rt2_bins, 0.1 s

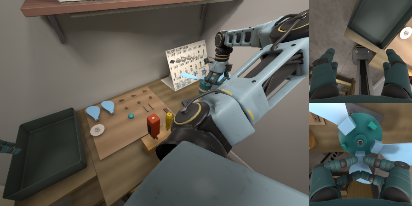R 48 -682 1018, -16 8 -98, -48 -88 0, 9, tips 19 -13 109, 19 12 108, -19 5 108, -19 -5 108. L 509 48 1078, 0 0 -100, 0 -100 0, 112, tips 19 66 131, 19 -66 131, -19 -66 131, -19 66 131. Base. Head -62 45. Camera 89 -71 1404, 33 -63 -71, -88 -47 0

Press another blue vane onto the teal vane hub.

0 128 129 127 128 128 128 255 128 128 128 128 128 128 128 128 128 128 128 128 128 128 128 128 128 128 0 128 128 128 128 128 128 128 128 128 128 128 128 128 128 128 128 128
